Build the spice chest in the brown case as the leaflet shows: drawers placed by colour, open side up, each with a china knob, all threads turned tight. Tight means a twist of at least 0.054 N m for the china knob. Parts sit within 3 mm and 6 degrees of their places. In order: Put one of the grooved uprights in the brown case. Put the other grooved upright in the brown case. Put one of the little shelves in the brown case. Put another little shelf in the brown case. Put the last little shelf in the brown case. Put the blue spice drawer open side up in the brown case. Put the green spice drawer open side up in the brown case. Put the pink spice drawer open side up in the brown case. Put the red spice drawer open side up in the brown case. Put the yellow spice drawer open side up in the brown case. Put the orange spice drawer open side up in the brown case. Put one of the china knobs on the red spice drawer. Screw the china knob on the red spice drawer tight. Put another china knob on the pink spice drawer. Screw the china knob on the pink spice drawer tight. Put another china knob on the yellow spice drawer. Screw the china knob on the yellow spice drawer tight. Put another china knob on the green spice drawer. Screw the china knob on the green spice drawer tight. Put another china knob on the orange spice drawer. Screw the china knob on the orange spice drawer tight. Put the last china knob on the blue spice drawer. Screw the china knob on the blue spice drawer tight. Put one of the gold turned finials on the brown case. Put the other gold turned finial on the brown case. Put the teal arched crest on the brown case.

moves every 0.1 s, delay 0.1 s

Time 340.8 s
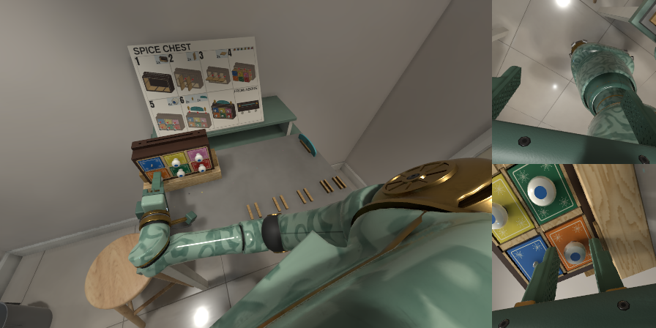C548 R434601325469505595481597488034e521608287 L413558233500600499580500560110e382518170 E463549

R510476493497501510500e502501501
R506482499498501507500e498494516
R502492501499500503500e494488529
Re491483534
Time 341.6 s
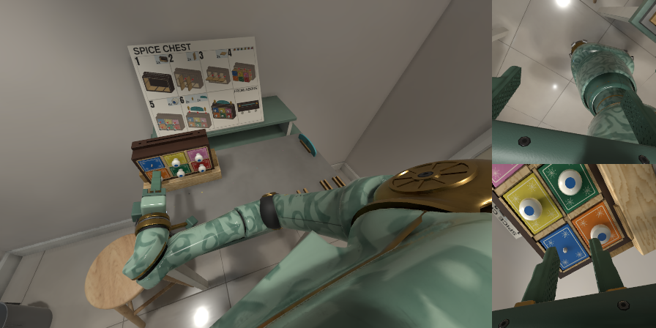C548 R437593321469505595470594485034e519601301 L413558233500600499580500560110e382518170 E463549

R500499501e489478521
Re488478518
Re488478516
R504486505498500505497e495480517
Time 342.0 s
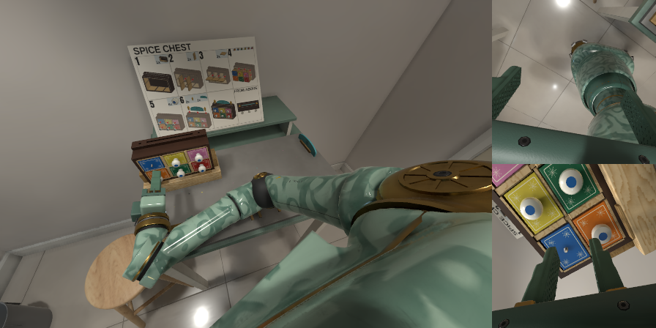C548 R437593321469505595470594485034e514591311 L413558233500600499580500560110e382518170 E463549

R512463513495501515500e506485520
R519450522488501520500e516488522
R521451528481500521500e522489523
R521458531475499519500e523491521
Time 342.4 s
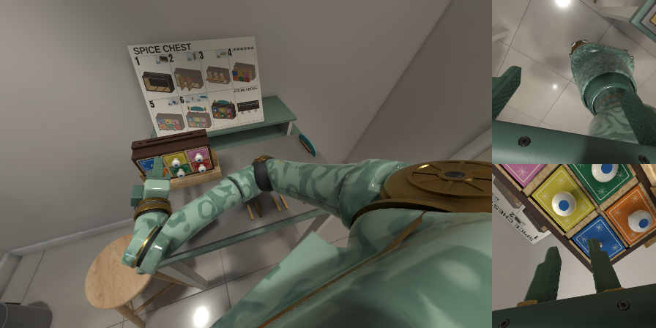C548 R442581326468508595455586478031e515584319 L413558233500600499580500560110e382518170 E463549

R521466531472499517500e522494516
R521474532470500514500e520498511
R522481533469501512500e516501506
R523488532469503511500e512503502
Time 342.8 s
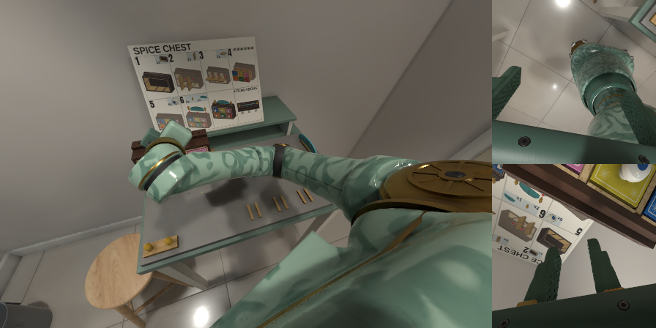C548 R450566339462536585437557447031e525581326 L413558233500600499580500560110e382518170 E463549

R523494533469504509500e509501503
R522501533468505507500e517488514
R521508532468506506500e530474524
R522514531467508504500e537470525
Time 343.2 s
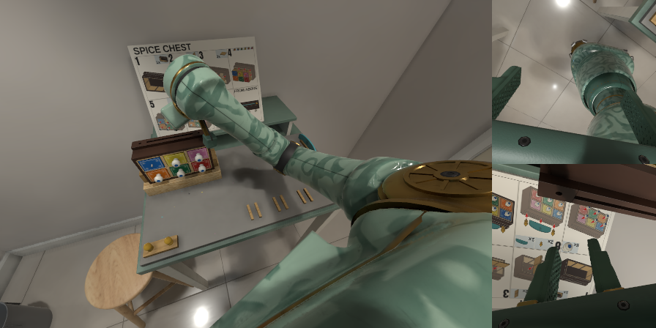C548 R460563353459566563428519433031e531580330 L413558233500600499580500560110e382518170 E463549

R522521529467508502500e530479516
R519530526467509500500e518491507
R514539522468509498500e507498502
R510546517470509496500e499502499
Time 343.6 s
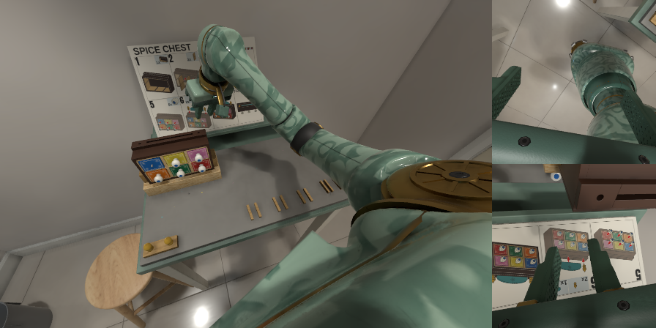C548 R468573366462588530420485441031e543571337 L413558233500600499580500560110e381518170 E463549

R505548510473508496500e492505497
R500545504479506495500
R497537500486503496500
R496523497492501497500
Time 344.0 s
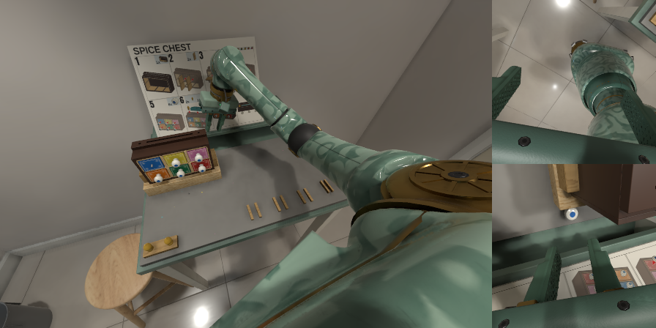C548 R471592371469595496413470461031e540573336 L413558233500600499580500560110e381518170 E463549

R498510498
hold
hold
hold
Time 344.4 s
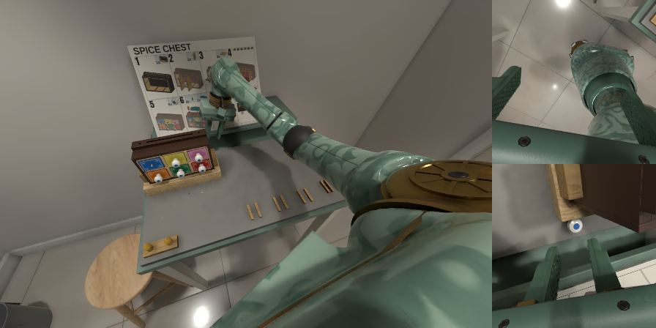C548 R469598371471595489412469464031e538573335 L413558233500600499580500560110e382518170 E463549

hold
R498508498
R495516497500499501500
R494518497
R495515498
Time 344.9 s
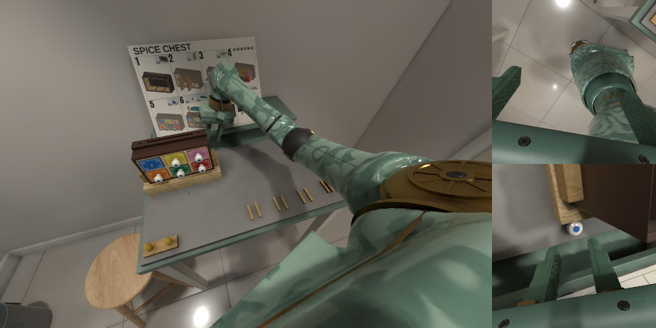C548 R468602370471595489412469463031e537575334 L413558233500600499580500560110e381518170 E463549

R496514498
R496515497
R496514497e494509493
R495514498
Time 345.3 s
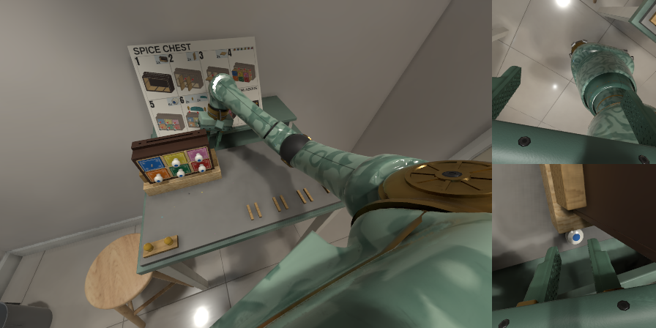C548 R466608369471595489413469463031e536579332 L413558233500600499580500560110e382518170 E463549

R496515498
R496515498
R496514498
R496513498
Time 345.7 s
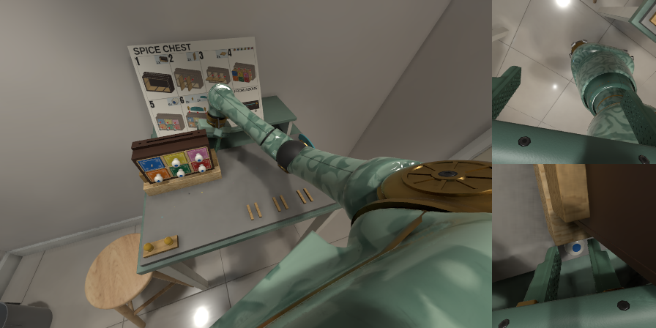C548 R464614369471595489413469463031e534582329 L413558233500600499580500560110e382518170 E463549

R498508499
hold
R500499499
R500499499500500500469
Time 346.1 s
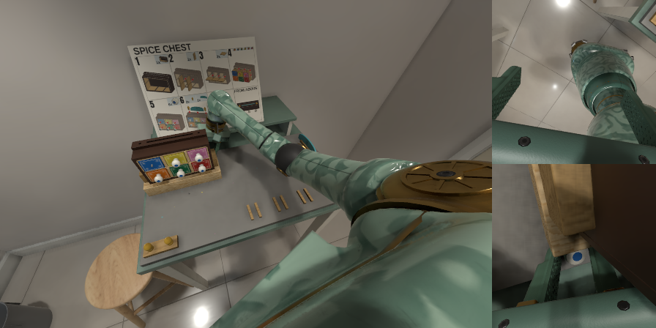C548 R463619368471595489413469463031e533583328 L413558233500600499580500560110e382518170 E463549

hold
hold
hold
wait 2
R504489501
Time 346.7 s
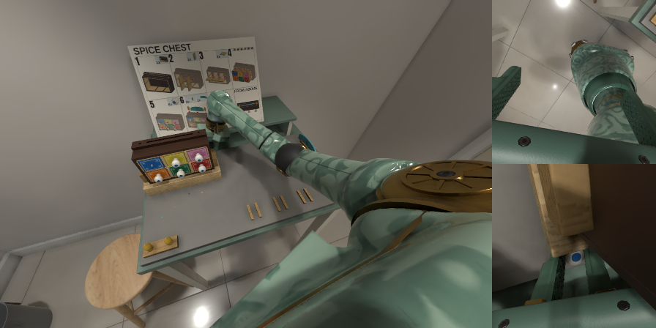C548 R463618368471595489413469463021e533583328 L413558233500600499580500560110e381518170 E463549

R507477503
R508470504501500500500
R509467504503499500500
R508460505509496500500
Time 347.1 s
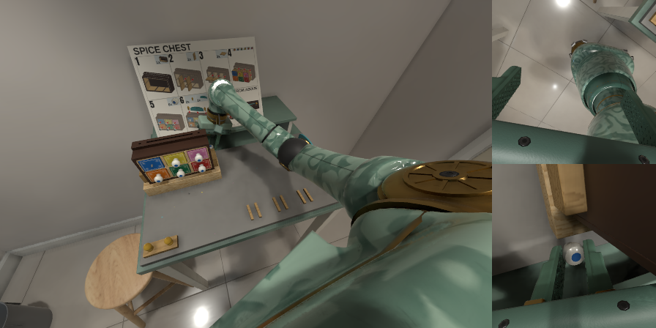C548 R466609369470595491413469462021e535580330 L413558233500600499580500560110e381518170 E463549

R506453506516492500500
R501451506523487499500e503487508
R497453504527483497500e497489505
R492458501528481495500e493490504
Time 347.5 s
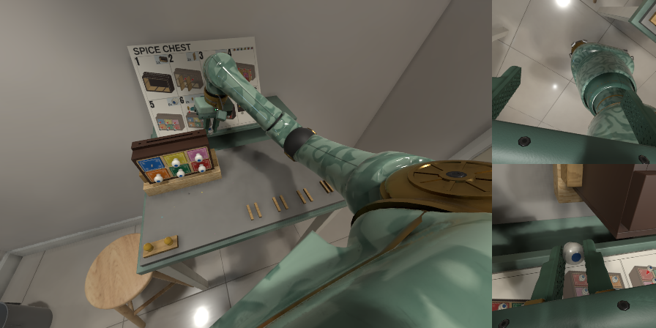C548 R468592372471595509418480447021e538575334 L413558233500600499580500560110e381518170 E463549

R490461498528481493500e490491503
R488466495528482490500
R486469493528482488500
R484473490528483487500
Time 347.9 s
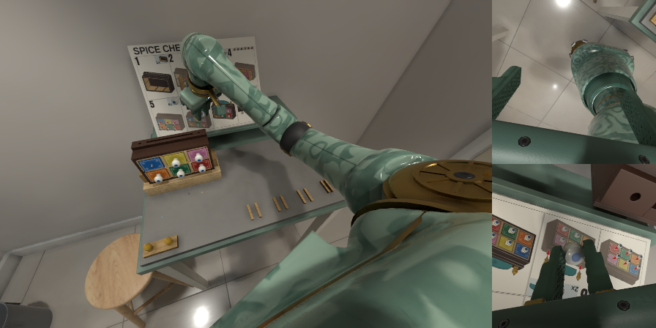C548 R463574371475586543439520424021e534571336 L413558233500600499580500560110e381518170 E463549

R484477487527484485500
R485481484526485483500
R485484482526486481500
R485488480526488479500
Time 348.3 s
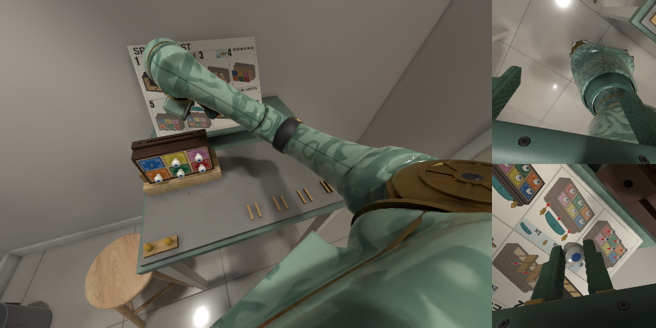C548 R456565365480569569466562429021e528567335 L413558233500600499580500560110e382518170 E463549

R485492478525489478500
R486496476523490477500e477509486
R486499475523492475500e472530471
R488502473522494473500e472538463
